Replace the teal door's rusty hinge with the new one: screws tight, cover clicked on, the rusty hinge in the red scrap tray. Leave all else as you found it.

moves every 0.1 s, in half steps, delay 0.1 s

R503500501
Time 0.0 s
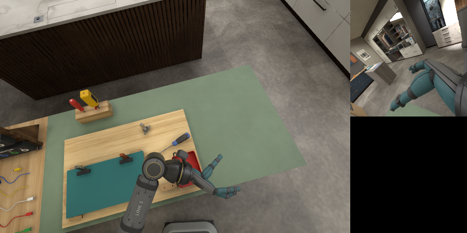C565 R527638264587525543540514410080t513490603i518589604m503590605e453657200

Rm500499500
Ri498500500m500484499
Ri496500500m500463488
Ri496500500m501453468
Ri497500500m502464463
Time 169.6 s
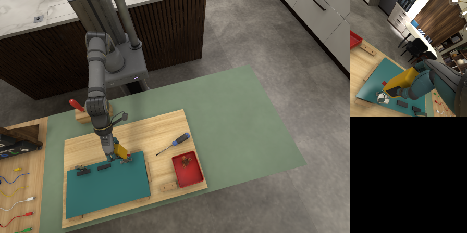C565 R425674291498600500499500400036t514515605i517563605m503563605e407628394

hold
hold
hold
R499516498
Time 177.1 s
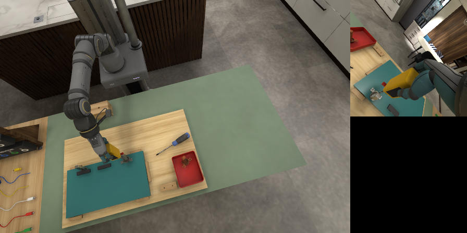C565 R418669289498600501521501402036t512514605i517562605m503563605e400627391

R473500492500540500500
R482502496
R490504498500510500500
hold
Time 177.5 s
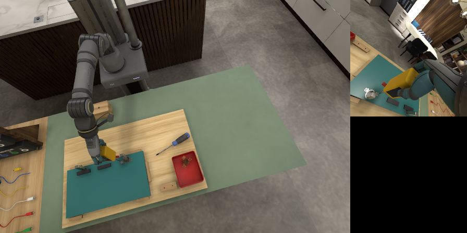C565 R414669288498600501500501400036t512514605i517562605m503563605e401628391

hold
hold
hold
hold
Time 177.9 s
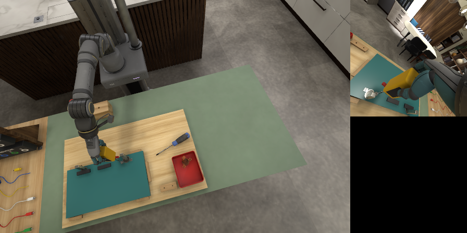C565 R414670288498600501499501400036t512514605i517562605m503563605e402628391

hold
R500502500t504534489i500479494
R500506500
R500510500
R498510501
R498508501
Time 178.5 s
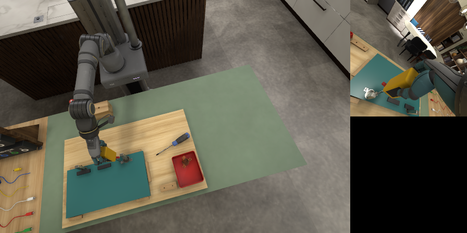C565 R414671288498600501499501400036t513514605i518562605m503563605e402628391

R498506501
R498506501
R498506501
R498506501
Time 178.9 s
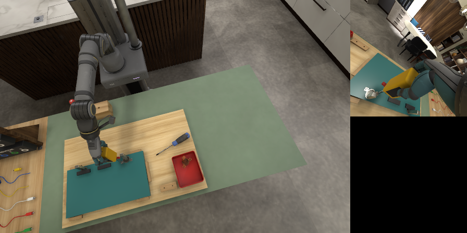C565 R414673288498600501499501400036t513514605i518562605m503563605e402628392

R500508500
R499512498
R499512498
R499514498
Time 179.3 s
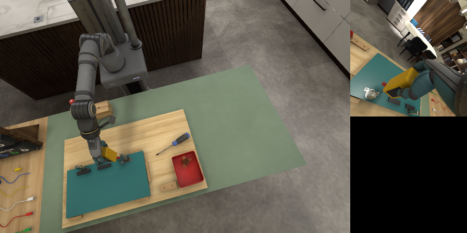C565 R414673288498600500499500400036t513514605i518562605m503563605e402628391

hold
R497514499
R497514499
R497514499
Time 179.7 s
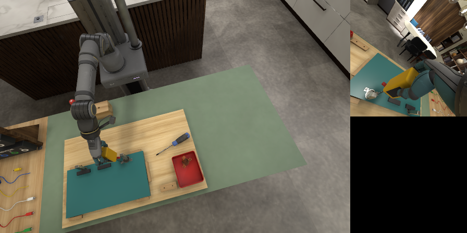C565 R414673288498600500499500400036t513514605i518562605m503563605e402628391

R499514498
R499516498
hold
hold
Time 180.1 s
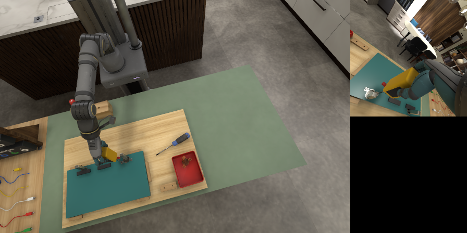C565 R414673288498600500499500400036t513514605i518562605m503563605e402628391

hold
hold
R500516500
hold
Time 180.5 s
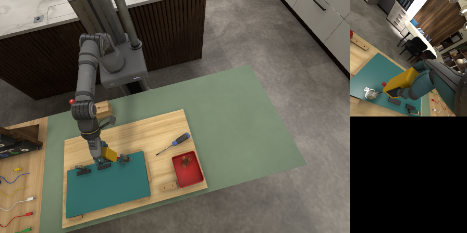C565 R414674288498600500499500400036t513514605i518562605m503563605e402628391

hold
hold
R499514498
R499516498
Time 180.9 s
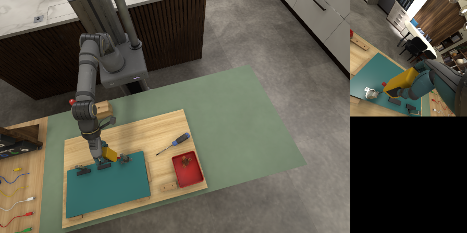C565 R414674288498600500499500400036t513514605i518562605m503563605e402628392

hold
hold
hold
R497516499
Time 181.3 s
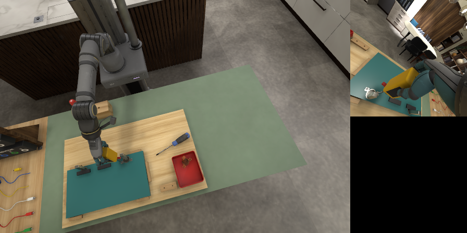C565 R414674288498600500499500400036t513514605i518562605m503563605e402628392

hold
hold
hold
R499514498
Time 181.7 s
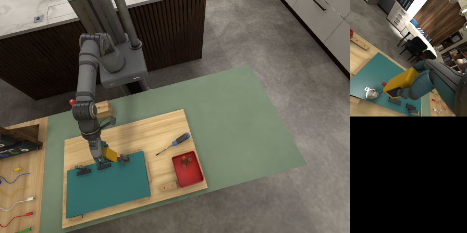C565 R414675288498600500499500400036t513514605i518562605m503563605e402628392

hold
hold
Rt507533489i498479494m501488497
hold
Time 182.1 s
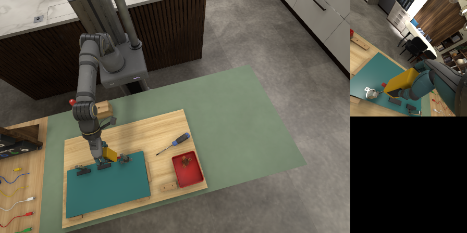C565 R414675288498600500500500400036t509515604i518562605m503564605e402628392

hold
hold
Rt514533489i500481494m499486496
Rt518534489
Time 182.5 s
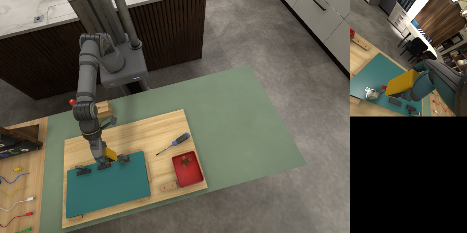C565 R414675288498600500501500400035t500515603i517560605m505565605e402628392

Rt522534489i499483495m498485496
Rt523534489
Rt524535489i498483495
Rt525535488
hold
Rt526536487
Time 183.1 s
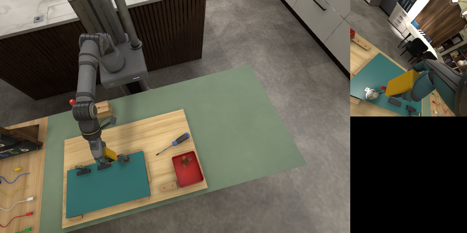C565 R414675288498600499502500400035t501515603i518560605m505565605e402628392

hold
hold
R497504499
R497498499
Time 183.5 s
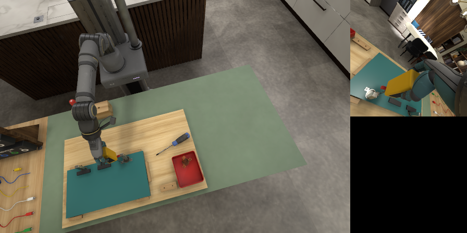C565 R414675288498600500502500400035t503514603i518560605m505565605e402628392

R498496501502498499500
R498494501502488499500
R498492501500476500500
R498490501500470500500
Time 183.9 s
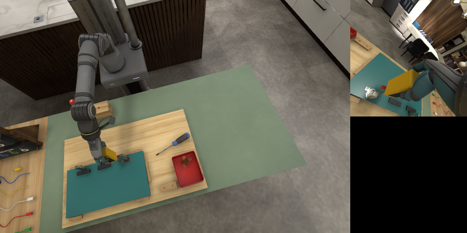C565 R414675288498600500507500400036t505514604i518560605m505565605e400628391

R499488503500468500500
R499488503500468500500t520536486m498486496
R501488502500470500500
R501488502500472500500
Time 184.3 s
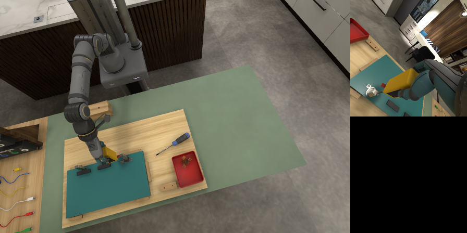C565 R414675288498600500526501403036t512513604i517561605m503564605e396628390

R501488502500476500500t515536487i499480494m500489497
R501488502499478498500
R500488504499480498500
R500490504500482500500
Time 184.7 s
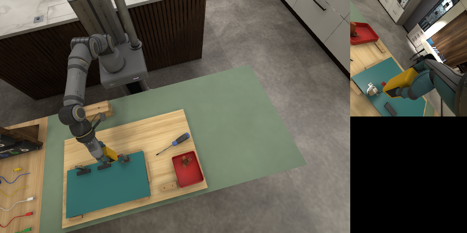C565 R414674288498600500540501409036t517514605i515562605m502563605e393629389

R500490504500482500500
R499490503500482500500
R500490504500484500500t507534488
R499490503500486500500
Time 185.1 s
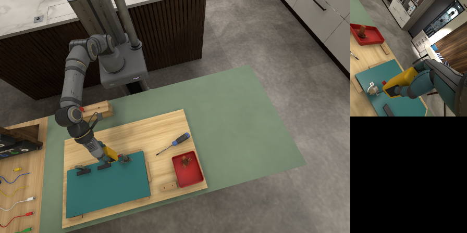C565 R414674288498600500550501414035t521515605i515563605m502562605e391631387

Rt503533488
hold
Rt501532489
Rt500532489i502478494
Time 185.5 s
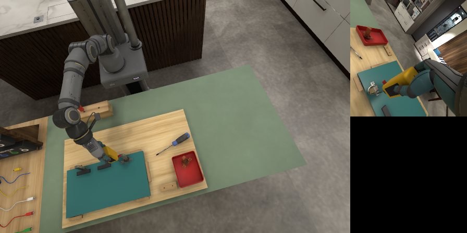C565 R414674288498600500555501417034t522515605i515563605m501561605e391632386

Rt499532489
hold
R497492504499500498500t498532489m502491497
R497492504499496498500t497532489
R497490504499490498500
R499496503500486500500t496532489
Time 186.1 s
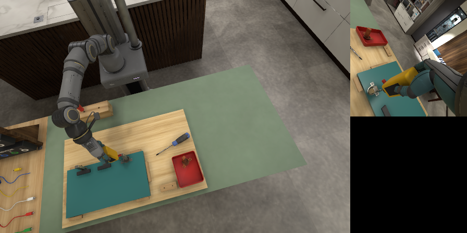C565 R414673288498600499557500418034t521515605i515563605m502562605e390631386

R501500502500484500500
R501498502500484500500t495532489
R499498503500484500500
R498496501500488500500
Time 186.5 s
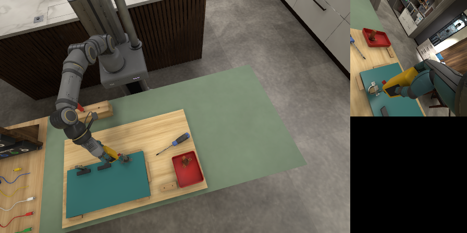C565 R414673288498600499564500423035t516515605i515563605m503563605e389633385

R498498501t497532488
hold
hold
hold
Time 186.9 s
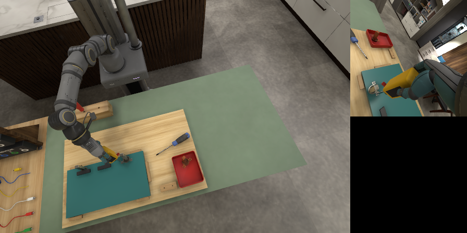C565 R414673288498600499566500425036t512515604i516563605m503564605e389635384

R499482503500506500500
R499466503500518500500
R498448505500540500500
R497438508500562500500
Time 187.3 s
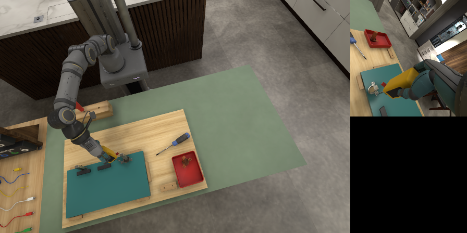C565 R414670288498600499560500420036t512515604i516563605m503564605e390633386

R497434511500580500500
R494432514500588500500
R488436524500590500500
R479442538500588500500
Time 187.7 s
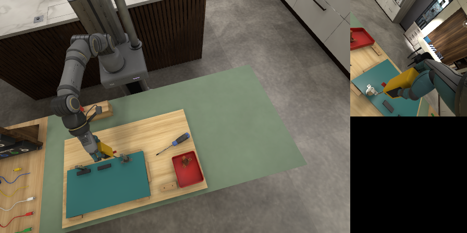C565 R413661290498600501521501402036t512515604i516563605m503564606e396626392

R462458570498584501500e542436584
R443472602497580499500e529422611
R426486627497576499500e510418630
R419492639499574498500e486426629
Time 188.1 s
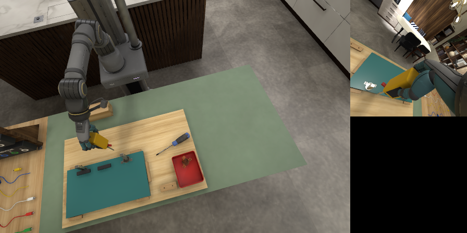C565 R406655303498600500477500403036t512515604i516563605m503564606e401615407

R417496643502574499500
R419498642502574499500
R419498642502574499500
R420498641503574501500
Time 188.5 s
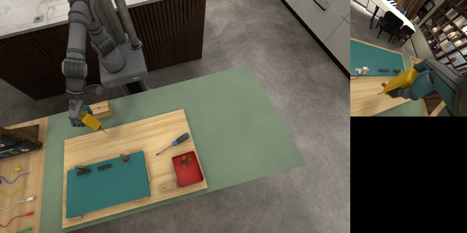C565 R394655325500600500442500419036t512515604i516563605m503564606e395606425

R420498641503574501500
R420498641503574501500
R420496641501574502500
R422496636501572502500
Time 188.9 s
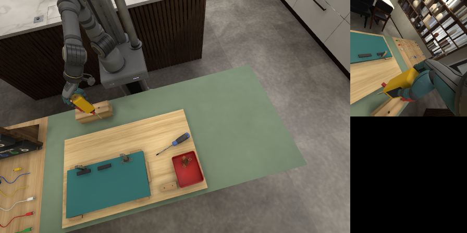C565 R382655346501600501415501447036t511515604i516563605m503564606e379604437

R432502619501562502500
R445512597503550501500
R465528563503534501500
R482540534
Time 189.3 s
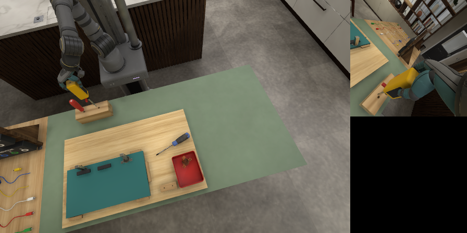C565 R372657362501600500403501474036t511515604i516563605m503564606e370606445

R492540515
R497532504
R498518501
hold
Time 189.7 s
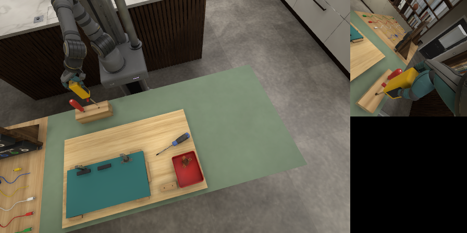C565 R371662364500600501403500478036t511515604i516563605m503564606e370606446

R500502500
hold
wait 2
R499498498
hold
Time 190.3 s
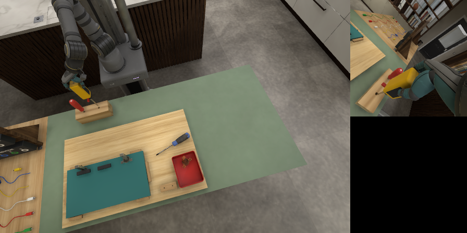C565 R371663364500600501403501478036t511515604i516563605m503564606e370606446

R500498496
hold
hold
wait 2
R504506495500502504500
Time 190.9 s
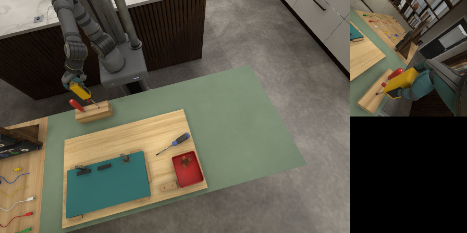C565 R372663364500600501403501478036t511515604i516563605m503564606e370606445

R509514495500504509500
R509520495t503532490m500487496
R507522496
R501522497
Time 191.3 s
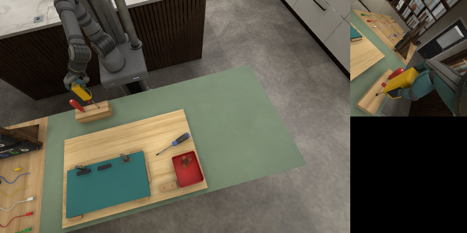C565 R373666364497600501402497479036t511515604i516563605m502564605e373605444

R499522498
hold
hold
hold
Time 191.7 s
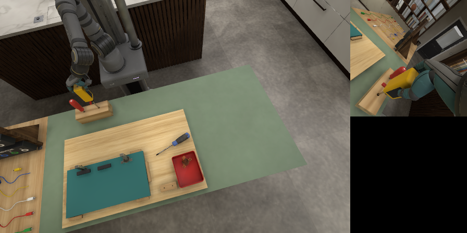C565 R373669364496600501402497479036t511514604i516563605m502564605e374605443

hold
hold
R499520498
R499540498
R500560500
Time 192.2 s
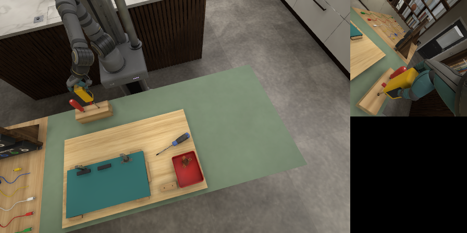C565 R373671364496600501402497479036t511514604i516563605m502564605e374605442

R500568500
R500560500
R499548498t502525493i501484495m501491497
R499528498t501509499i501494499m500497499
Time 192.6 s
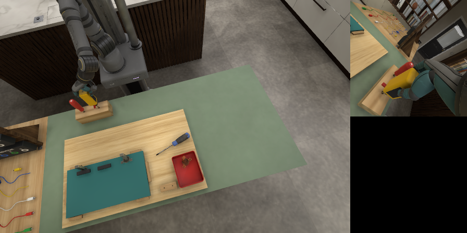C565 R373681364496600501402497479036t511514604i516563605m502564605e377604440

R499514498t500499500i500501500m500501500
Rt500499500i499501500m500501500
Rt500499500i499502500m500502500
Rt500499500i500502500m500502500
Rt500494499i500506500m500505500
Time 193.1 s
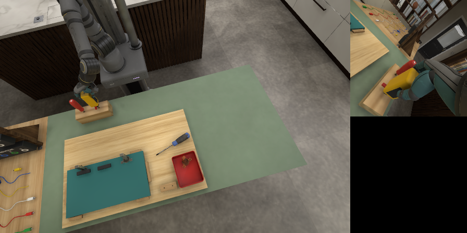C565 R373683364496600501402497479042t511511605i515565605m502566605e378604439

Rt501490499i501510500m501510500
Rt501493500i502507500m501507500
Rt501497501
Rm501500500
